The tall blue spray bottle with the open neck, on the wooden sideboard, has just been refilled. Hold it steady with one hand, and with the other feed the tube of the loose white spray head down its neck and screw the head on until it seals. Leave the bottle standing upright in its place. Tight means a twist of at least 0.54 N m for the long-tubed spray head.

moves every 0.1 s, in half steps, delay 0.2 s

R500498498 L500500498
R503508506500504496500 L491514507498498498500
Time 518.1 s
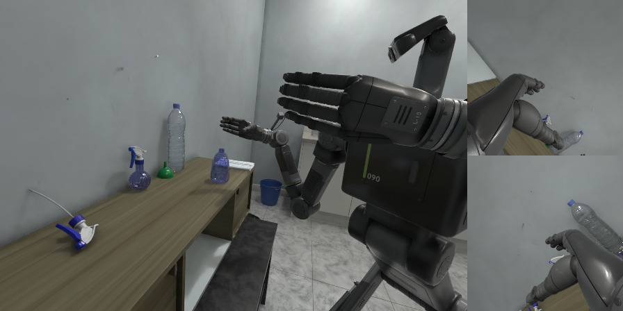C514 R500525473434491426429475566096t515488623i521606624m504606625r487607622l472604602e581603466 L532495337458489590590510543096t515512623i521394624m504394625r487393622l472396602e599578298

R508522519503510490500 L474538522494496495500
R513536531504516484500 L458564536493492491500
R516544538504518478500 L445580545489490489500e514528521
R518550546504522476500 L439590550487490487500e517524516
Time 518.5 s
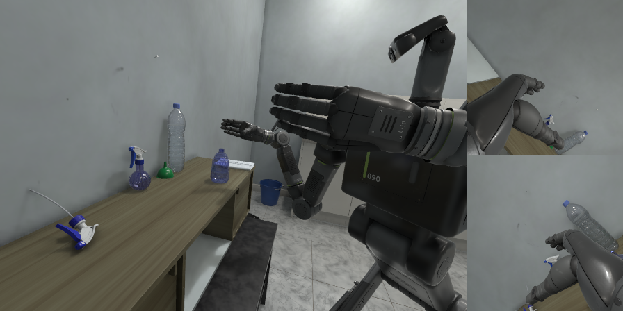C514 R501529476429496430432478570096t515488623i521606624m504606625r487607622l472604602e585604466 L527502341455494589589508545096t515512623i521394624m504394625r487393622l472396602e599581302

R519556548505524474500 L437596552487490487500e515516510
R519560552505526472500 L434600554487488487500e509516513
R519560552505526470500 L436598554487488487500e501508508
R519560552505526470500 L434596554487488487500e493504513
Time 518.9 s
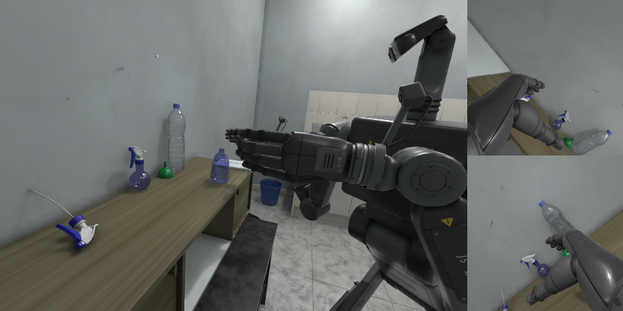C514 R505541487419511443441488580096t515488623i521606624m504606625r487607622l472604602e594604465 L514522352449506586586505551096t515512623i521394624m504394625r487393622l472396602e602585304

R519560552505526472500 L434596554487488487500e485494505
R519562552507526473500 L434598554487488487500e479488506
R517560550507526471500 L435598552487488487500e472490515
R515556548505526472500 L434598554487488487500e470502543
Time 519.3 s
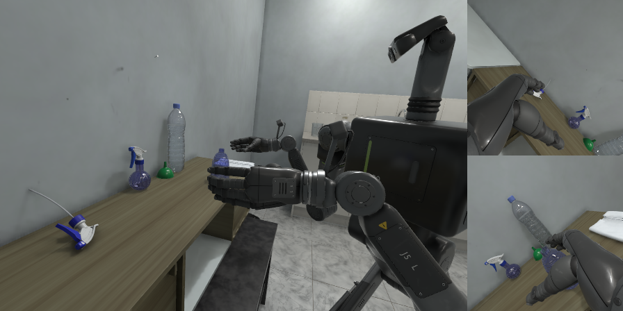C514 R508555499414529459455495589096t515488623i521606624m504606625r487607622l472604602e600603465 L500542363443518580582502558096t515512623i521394624m504394625r487393622l472396602e599584306

R514552544504524476500 L434596554487488487500e468512563
R512544537504520478500 L439588550489488489500e471512570
R511538531504516480500 L448578543489490489500
R507530527504514484500 L456564534491492491500e477500548
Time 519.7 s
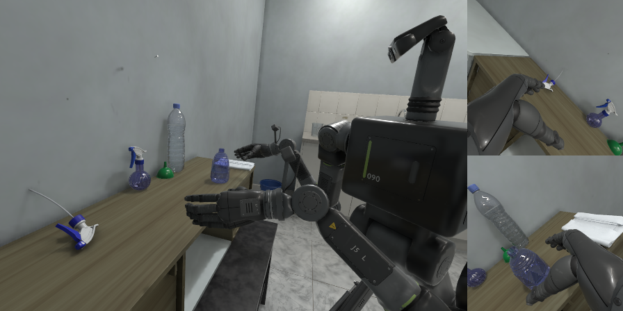C514 R512567509415546474470499596096t515488623i521606624m504606625r487607622l472604602e602603465 L487562375439530573577501564096t515512623i521394624m504394625r487393622l472396602e593585317

R508526523503512486500 L465552527493492491500e477490530
R505518515501508490500 L476534516e481488514
R502506504500504496500 L489514507
hold
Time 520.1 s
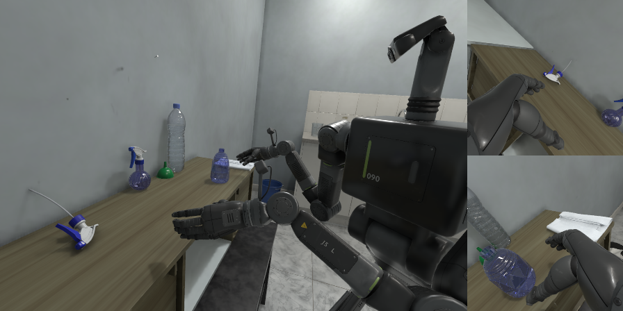C514 R513573515418554482478500598096t515488623i521606624m504606625r487607622l472604602e603603465 L479573381437537569574500567096t515512623i521394624m504394625r487393622l472396602e589584323

R500496496
hold
R500498498
hold
L500498496
R500496496 L501498494
hold
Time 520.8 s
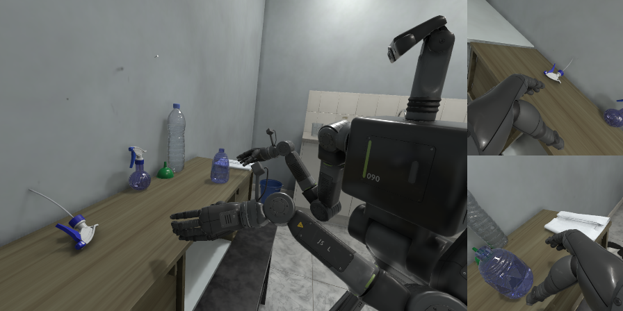C514 R513573515418554482479500598096t515488623i521606624m504606625r487607622l472604602e603603465 L479574381437537569574500567096t515512623i521394624m504394625r487393622l472396602e589584324

hold
hold
R477492488
R454486477
R435484467
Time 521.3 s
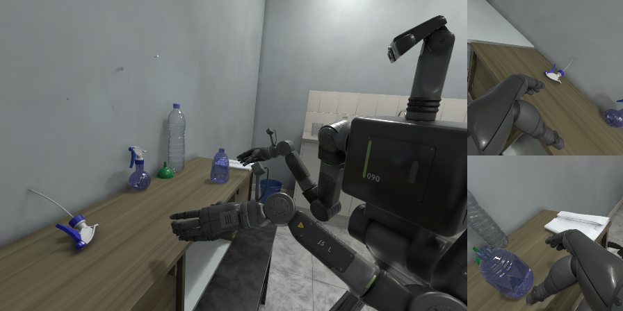C514 R513573514418555482479500598096t515488623i521606624m504606625r487607622l472604602e601603465 L479574381437537569574500567096t515512623i521394624m504394625r487393622l472396602e589584323

R425488463
R425502467
R432516475 L500498498
R447522483
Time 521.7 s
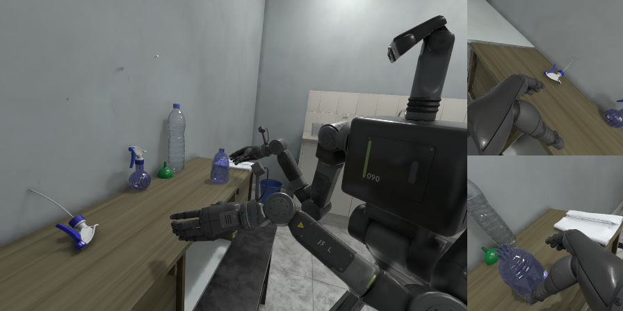C514 R499571508418554482479500598096t515488623i521606624m504606625r487607622l472604602e588604465 L479574381437537568574500567096t515512623i521394624m504394625r487393622l472396602e589584323

R461522488
R467520491
R471518491
R481512492
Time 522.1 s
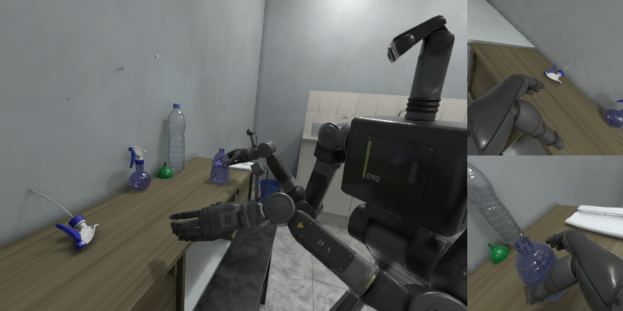C514 R489576505418555482479500598096t515488623i521606624m504606625r487607622l472604602e583605462 L479574381437537568574500567096t515512623i521394624m504394625r487393622l472396602e589584323

hold
hold
hold
hold
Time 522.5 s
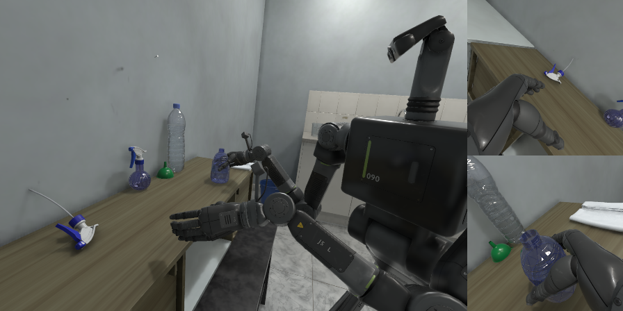C514 R486578504418554482479500598096t515488623i521606624m504606625r487607622l472604602e582605460 L479574381437537568574500567096t515512623i521394624m504394625r487393622l472396602e589584323

hold
R502496500
R504496500
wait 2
R500498498
hold
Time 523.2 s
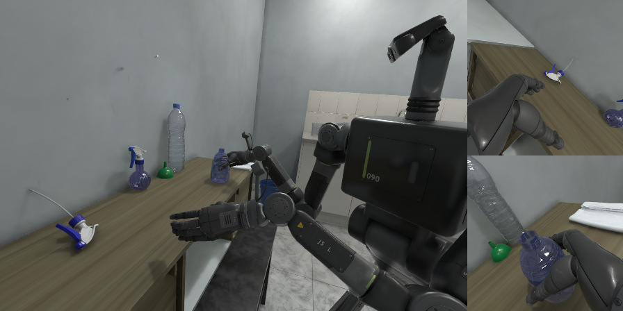C514 R486578505418555482479500598096t515488623i521606624m504606625r487607622l472604602e583605460 L479574381437537568574500567096t515512623i521394624m504394625r487393622l472396602e589584323

Rt500505501i500495501m500495500r500495500l500497502
hold
Rt500504501i500495501m500495500r500495500l500497502
Rt500506500i500494500m500495500r500495500l500496502
Rt500506500m500495500r500495500
Rt500504500i500496500m500495500r500495500l500497502
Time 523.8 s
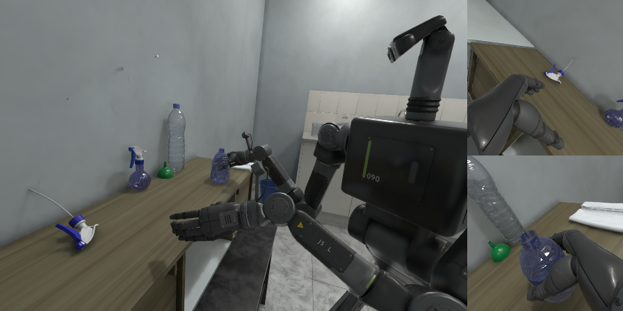C514 R486578505418554482479500598091t515493624i521599626m504600625r488600622l472601604e583605460 L479574381437537568574500567096t515512623i521394624m504394625r487393622l472396602e589584323

Rt500498500i500495500m500495500r500495500
Ri500495500m500495500r500495500l500498501
Rm500495500r500495500l501495502
Ri500495500m500495500r500495500l500495502
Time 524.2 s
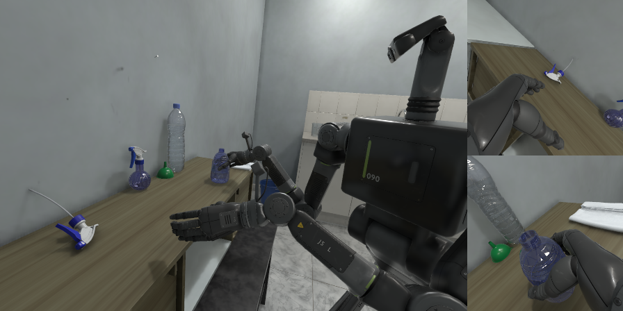C514 R486578505418554482479500598083t515495624i521592625m504594625r488594622l472596607e583605460 L479574381437537568574500567096t515512623i521394624m504394625r487393622l472396602e589584323

Ri500495500m500495500r500499500
Ri500495500m500501500r500501500l500496501
Ri500495500m500501500r500501500l500494501
Rt500502501i500499500m500499500l500494501
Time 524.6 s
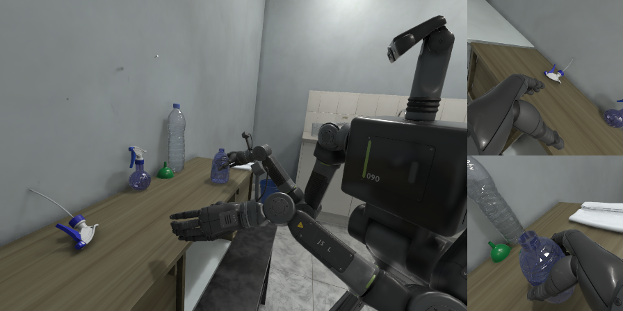C514 R486578505418554482479500598080t515494624i521587625m504591625r488592622l472591609e583605460 L479574381437537569574500567096t515512623i521394624m504394625r487393622l472396602e589584323

Rt500518502i500493500m500495500r500498500
Rt501534501i500485499m500490499r500496500
Rt502546497i499478497m500488498r500494500
Rt501540497i499477497m500487498r500493500l501497501
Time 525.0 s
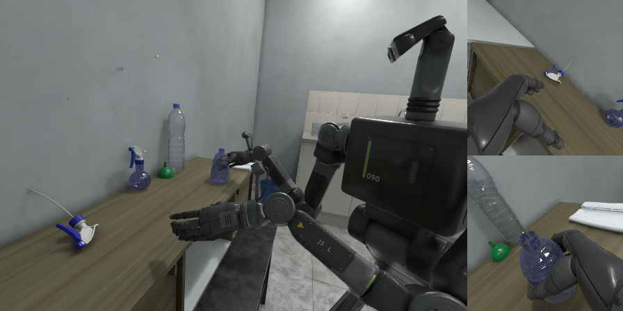C514 R486578505418554482479500598074t516499625i521586625m504590625r488592622l472586609e583605460 L479574381437537569574500567096t515512623i521394624m504394625r487393622l472396602e589584323

Rt500538496i499475497m500485498r500493500l501496501
Rr500493500
Rr501493500l501498500
hold
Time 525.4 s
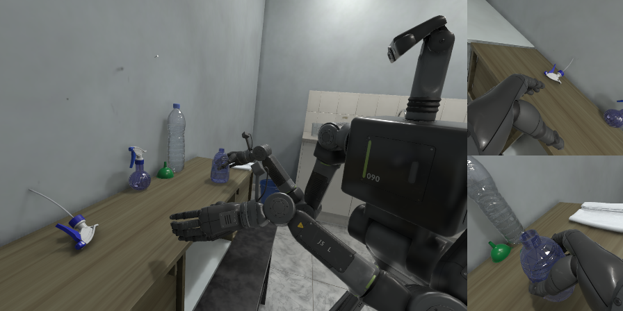C514 R486578505418554482479500598068t516503625i521584625m504588625r487589622l472585610e583605460 L479574381437537568574500567096t515512623i521394624m504394625r487393622l472396602e589584323

hold
R499472488500498500500t499537496r500493500l500497500
R495448473500496500500e470492521
R487446445500486502500e470492517
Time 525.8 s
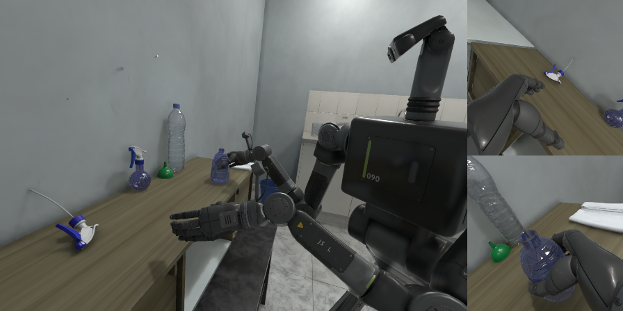C514 R486577504418555482479500598068t516503625i520584625m504588625r487589622l472585609e582605461 L479574381437537568574500567096t515512623i521394624m504394625r487393622l472396602e589584323

R482468418500478500500l501496500e483496504
R478484397500470500500
R476492393500468500500
R474498393500466500500
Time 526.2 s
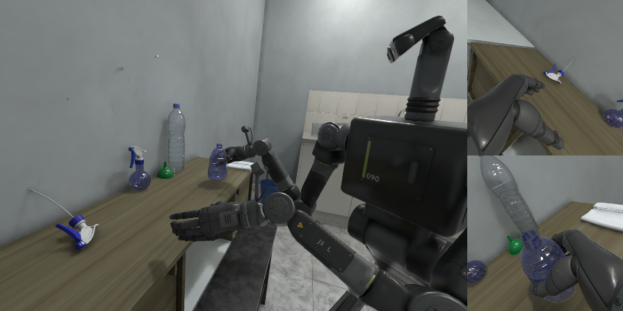C514 R482570489421554471466500594068t515503625i520583625m503588625r487589622l472584609e578604462 L479574381437537569574500567096t515512623i521394624m504394625r487393622l472396602e589584323

R475496391500466500500
R475494391500466500500
R474496393500466500500
R475496391500466500500
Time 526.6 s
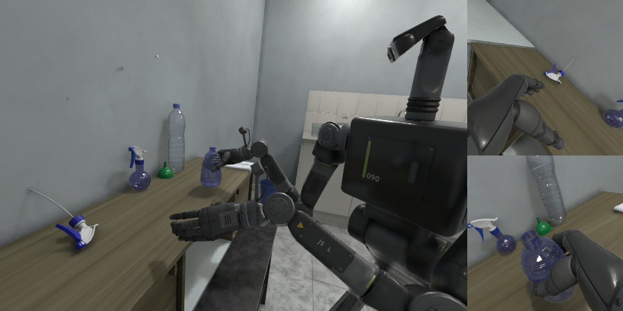C514 R477570467430555454445500584068t515503625i520583625m503588625r487588622l472584609e575604459 L479574381437537568574500567096t515512623i521394624m504394625r487393622l472396602e589584323

R474496393500466500500
R474496393500466500500e471494493
R474496393500466502500e469494491
R474496393500468500500t498537496e465492487
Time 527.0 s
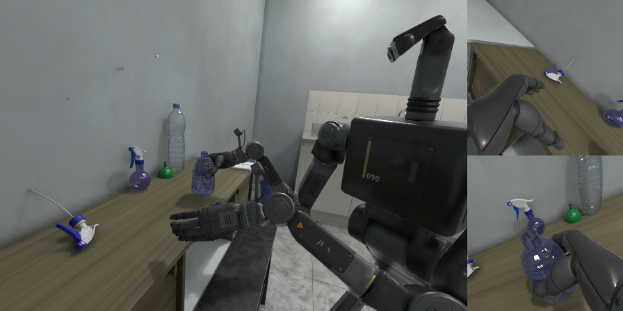C514 R471570444443555439427500568068t515503625i520583625m503588625r487588622l472584609e570603456 L479574381437537568574500567096t515512623i521394624m504394625r487393622l472396602e589584323

R474496393498468500500e460490482
R473494389498466500500
R475496391500466500500
R476494399500470500500
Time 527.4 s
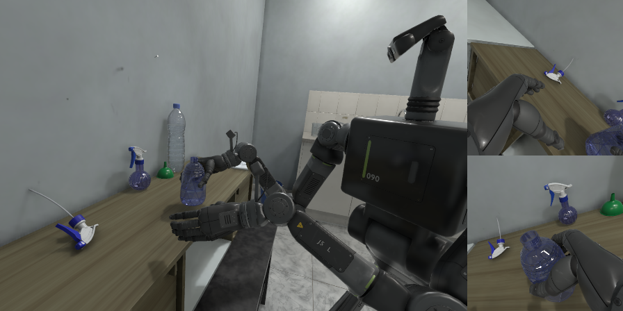C514 R466570421459555427413500549068t514502625i520583625m503587625r487588622l472584609e562601453 L479574381437537568574500567096t515512623i521394624m504394625r487393622l472396602e589584323

R479498408500472502500
R483510428500480502500
R489524451500488500500
R497526474500494500500
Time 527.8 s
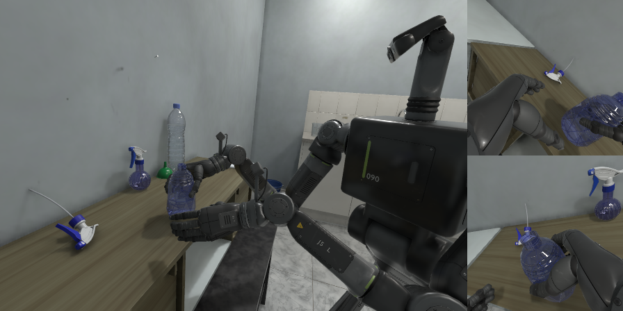C514 R461571403473555421405500532068t514502625i520583625m503587625r487588622l472584609e554599448 L479574381437537568574500567096t515512623i521394624m504394625r487393622l472396602e589584323

R501520488
R502516496
R502516496
hold
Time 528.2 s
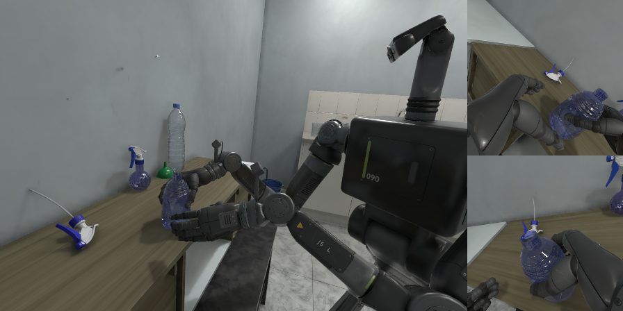C514 R461576399476555420404500529068t514502625i520583625m503587625r487588622l472584609e556599447 L479574381437537568574500567096t515512623i521394624m504394625r487393622l472396602e589584323

R502500498
hold
hold
R502500498t500519500i500489499m501494500r500497500l500498500
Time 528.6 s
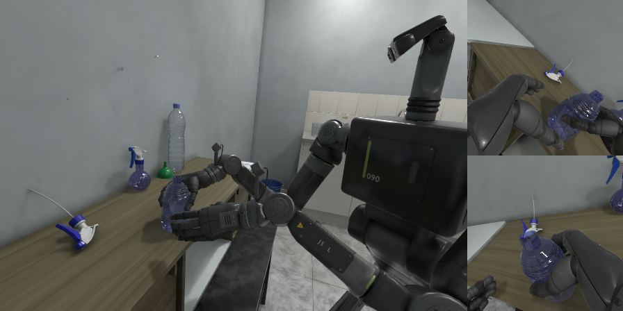C514 R461578399475555420404500529068t514502625i520583625m504587625r487588622l472584609e557600447 L479574381437537569574500567096t515512623i521394624m504394625r487393622l472396602e589584323

R502500498500502500500t500501500i500500501m500500501r499500500l499500500
Rt500499500i500501500m500501500r500501500l500501500
R502500498500502498500t500499501i500502500m500502500r500502500l500502500
R502500498500502498500i500501499m500502499r500502500l500502500
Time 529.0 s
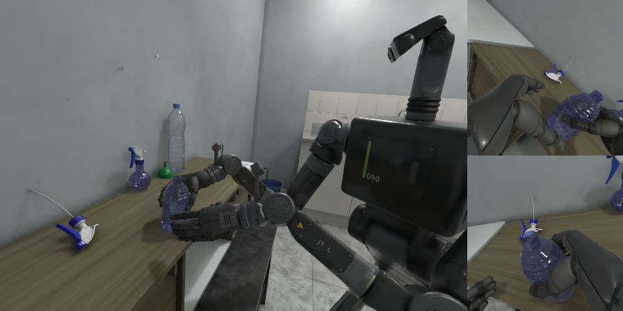C514 R460578399475554420405499530073t515499624i521585626m504589626r487590622l472585609e557600446 L479574381437537569574500567096t515512623i521394624m504394625r487393622l472396602e589584323

Rt500500501i500502500m500502500r500503500l500502500
R502498498500502500500t500495500i500512500m500511500r500510500l501508499e501500506
Rt500491498i500521498m500517499r501515500l501515495e499498514
R500498500500504500500t500490497m500516499r501510500l500514495e498498520
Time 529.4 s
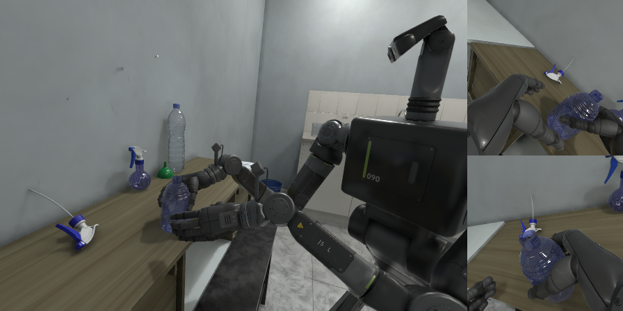C514 R461578398474555420405500531082t515495625i521590626m504593626r487594622l472589609e557600446 L479574381437537569574500567096t515512623i521394624m504394625r487393622l472396602e589584323

R502496502t500494498i500509498m500507499r500507500l500509495e498498522
R508484517500500502500t500499500i500501500r500502500l499505497
R514470538500496502500i500499501m500498501 L500496504
R520464558500496500500 L482494522e473478505
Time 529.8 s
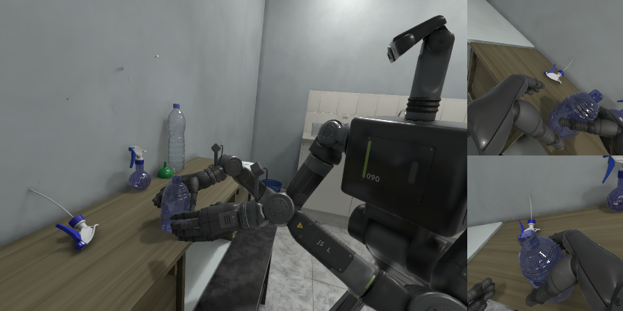C514 R461577400473555421405500532096t515486622i521607624m504608625r487607622l473601604e557599451 L479574381438537569574500567096t515512623i521394624m504394625r487393622l472396602e589584323

R523464569500496500500 L461494544e450454513
R521478568500496500500 L446498561e435436524
R520490562 L441506569e434432540
R519498552 L448512559e446442543
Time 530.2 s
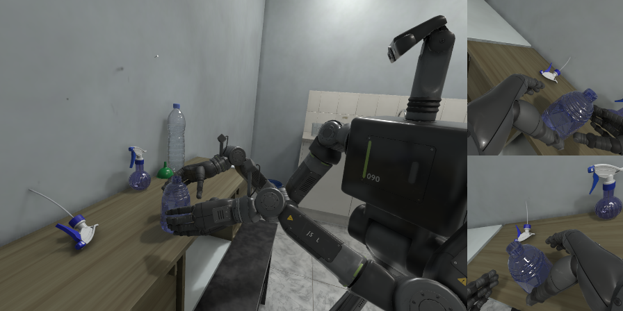C514 R465571413475555420405500530096t515487623i521606624m504606626r488607622l473602604e557598460 L472574389438537569574500567096t515512623i521394624m504394625r487393622l472396602e581576326

R516498540 L461516544e460456540
R510500523 L471516533e470464535
R505498507 L475514528e476468536
L484508517e485478527
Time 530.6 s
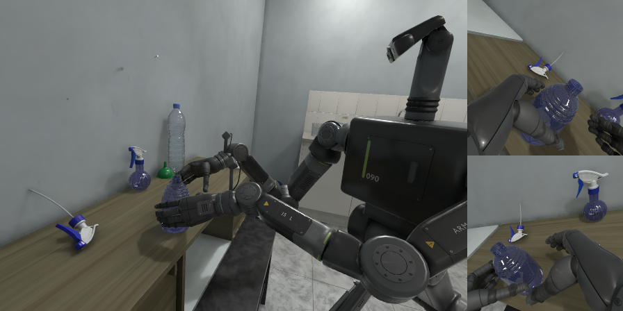C514 R467572421475555420404500529096t515487623i521606624m504606626r488607622l473602604e561598466 L462577399438537569574500567096t515512623i521394624m504394625r487393622l472396602e572567334

L495502506e493490511
Le498498504
hold
hold
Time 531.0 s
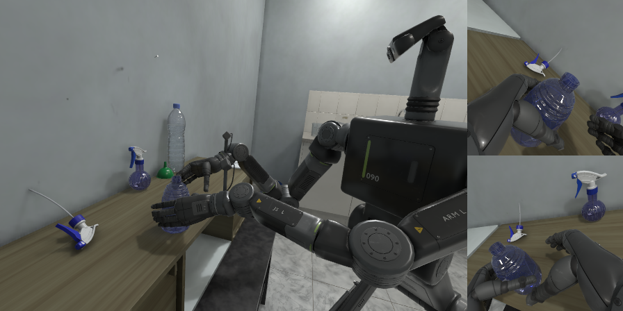C514 R467572421475555420404500529096t515487623i521606624m504606626r488607622l473602604e561598466 L460579401438537569574500567096t515512623i521394624m504394625r487393622l472396602e570564337

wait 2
L504496500
hold
L504496500
hold
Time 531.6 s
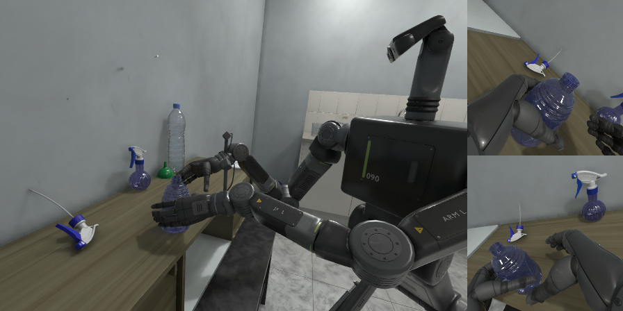C514 R467572421475555420404500529096t515487623i521606624m504606626r488607622l473602604e561598466 L460579402438537569574500567096t515512623i521394624m504394625r487393622l472396602e570564337

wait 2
Rm500495500r500499500
Ri498500500m500474496r500481501l499499501
Ri496500500m501449478r501450489l502469505
Ri495500500m502445455r502437460l506442488
Rm502465458r502455448l507441461
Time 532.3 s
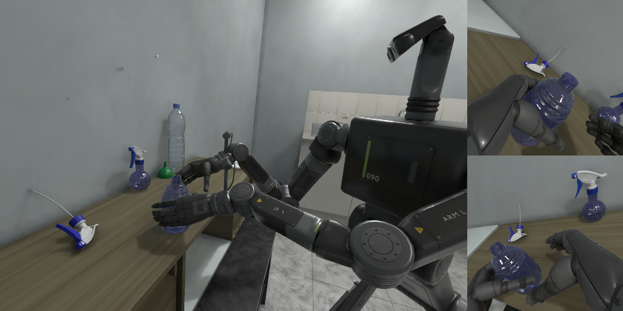C514 R467572421475555420404500529096t515487623i520606624m504590624r488596623l472600604e561598466 L460579402438537569574500567096t515512623i521394624m504394625r487393622l472396602e570564337

Rr502481459l504469454
Rm501497492r501498482l501494470
Rm500499494r500500496l500501488
Rr500501496l501500495
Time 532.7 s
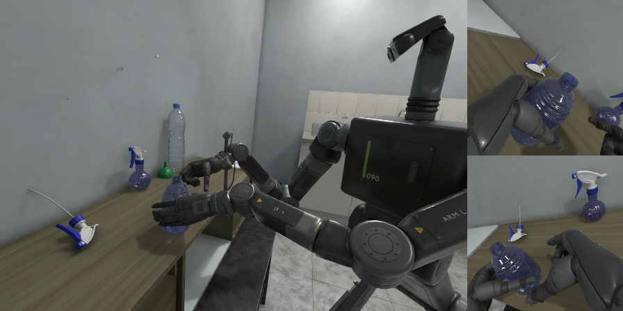C514 R467572421475555420404500529072t515487623i516605624m506544579r490540572l479538567e561598466 L460579402438537569574500567096t515512623i521394624m504394625r487393622l472396602e570564337

Lm500501500r500501500
Rr500500498 Lt500496501i500505501m500505500r500505500l500503502
Rr500500499
Li500505501m500505500r500505500l500503502
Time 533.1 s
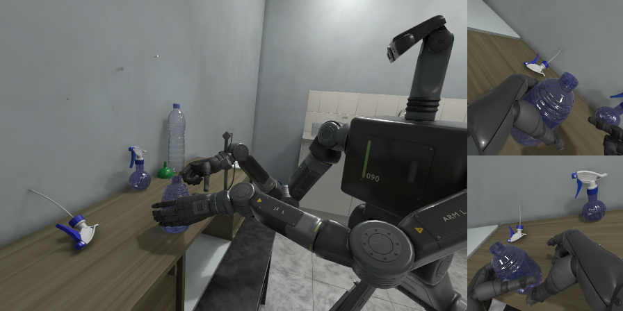C514 R467572421475555420404500529072t515487623i516605624m506543574r490540567l479539560e561598466 L460579402438537569574500567096t515512623i521394624m504394625r487394622l472396602e570564337

Lt500493500i500506500m500505500r500505500l500504502
Lt500494500m500505500r500505500
Lt500494500i500504500m500505500r500505500l500503502
Lt500495500i500505500m500505500r500505500
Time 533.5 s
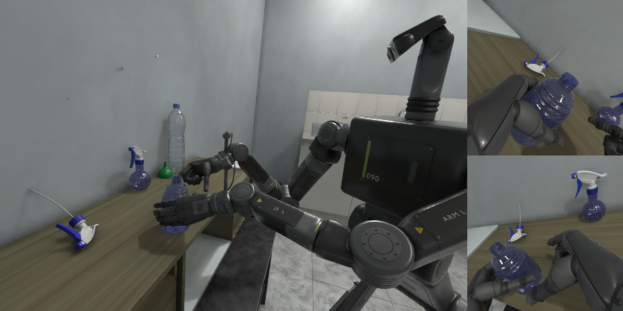C514 R467572421475555420404500529071t515487623i516605624m506543574r490540567l479539560e561598466 L460579402438537569574500567088t515505624i521403626m504401625r488401622l472400605e570564337

Lt500494500i500505500m500505500r500505500l500502501
Lt500494500m500505500r500500501l501505502
Lt500499500i500505500m500505500r500499500l500505502
Lt500491501m500502500r500502500l500507502
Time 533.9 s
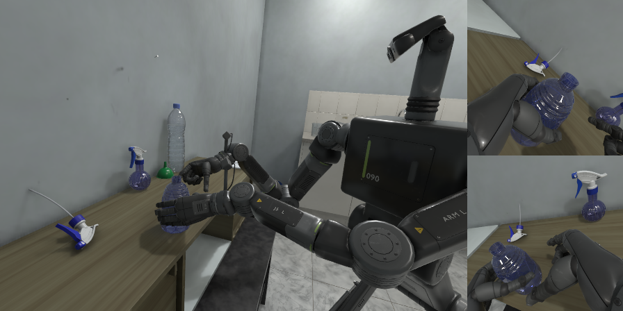C514 R467572421475555420404500529071t515487623i516605624m506543574r490540567l479539560e561598466 L460579401437537569574500567077t515499624i521409625m504407625r488405621l472404607e570564337

Lt501475500i500512501m500506500r500502500
Lt502459495i500518500m500510500r500505500l500504501
Lt502456493i500520499m500511499r500506500
Li499522498m500513498l501506502
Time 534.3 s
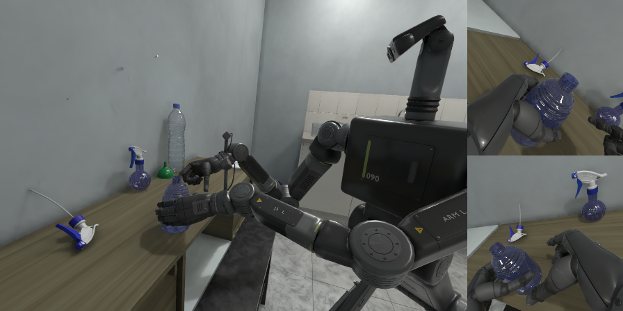C514 R467572421475555420404500529071t515487623i516605624m506543574r490540567l479539560e561598466 L460579402438537569574500567072t516496625i521411626m504408625r488405622l472409608e570564337

Lr500507501
Lr500507501
Lt500461492l501504501
hold
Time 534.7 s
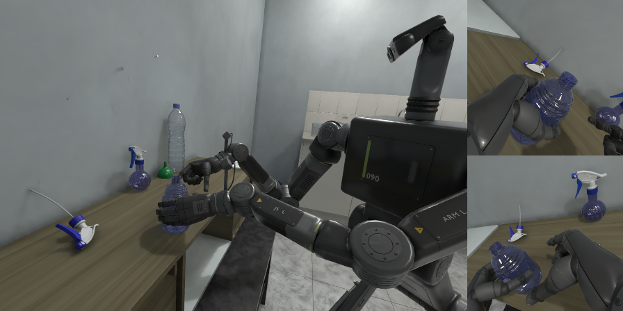C514 R467572421475555420404500529071t515487623i516605624m506543574r490540567l479539560e561598466 L460579402437537568574500567067t517493625i521412625m504410625r487407622l472410609e570564337

Rt500503501i499497501 L504492498
Rt500509501i499491501 L509468491e490478477
Rt500511501i499488501 L520448480500498500500
Rt500511500i500488500 L540450458500494500500
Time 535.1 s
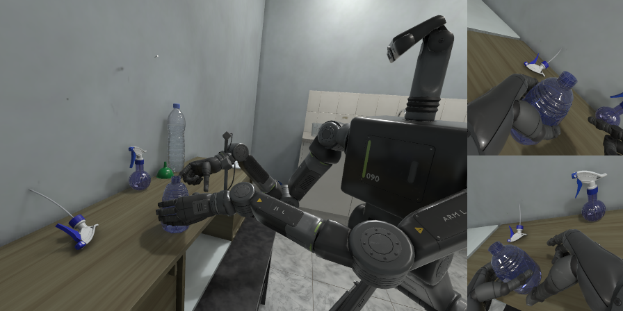C514 R467572421475555420404500529069t515489623i515603625m506543574r490540567l479539560e561598466 L460578401437538568574500567066t516493624i520412625m504410625r487407622l472410609e570563335

Rt500512500i500489500 L563470436500492500500
Rt500513500i500489500 L574484421500490500500e540528418
R500494496502498502500t500514500i500488500 L576490419500488500500e544526420
R489488489511492509500t500502500i500499500 L576494419500488500500t499461492m501512499r501506500e548524424
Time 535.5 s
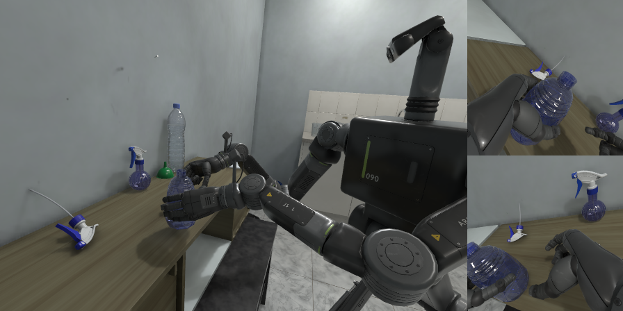C514 R467572421475555420404500529047t515504624i515587625m506543574r490540567l479539560e561598466 L469571392434538565571500571066t516493624i520412625m503410625r487407622l472410609e574565321

R476480480523486516500t500512499i501489499m500500498r500500498l500501499 L574494419500488500500e553524429
R465470470534482523500t500501500i500497500m500501500r500500499l500501500 L574494417500488502500e557520431
R461466466539478528500t500503500m500500501 L576494419500488502500e559516433
R458464462543476530500t500504500i500495500m500500501 L576496419500488500500e563512436
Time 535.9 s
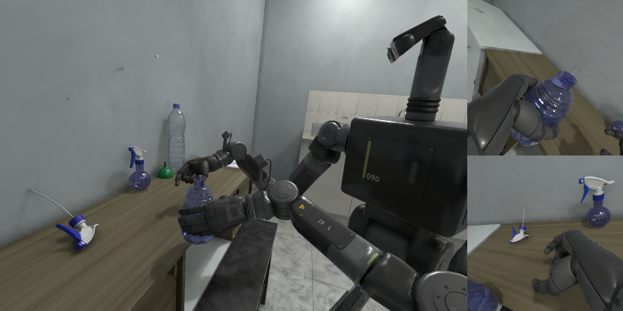C514 R464569419476561424403490522030t515515624i515577625m506543573r490540566l479539559e554594468 L483570375429538559564500577067t516493624i520413625m504410625r487407622l472410609e585570306

R458462462543476532500t500502500i500501500 L574496423500488500500e562508440
R456462459543476532500t500501500i500501500 L563508434500490500500e561510452
R458464460543474530500l500499500 L549522449500494500500e554514465
R456464459543474532500 L531534467e544516480
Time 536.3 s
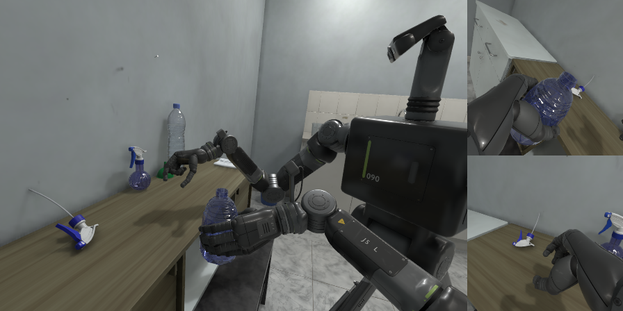C514 R455563412473576441406466499026t515518624i515574625m506543574r490540566l479540560e541584470 L498570359424538553557500582067t516493624i520413625m504410625r487407622l472410609e597572294

R458468460543474532500 L516538481t499461493i501521499l502503501e529516491
R458476460543474532500 L507522493e514510499
R458486460545474533500 L504508496e506504501
R460500460543474532500 Ll501503501
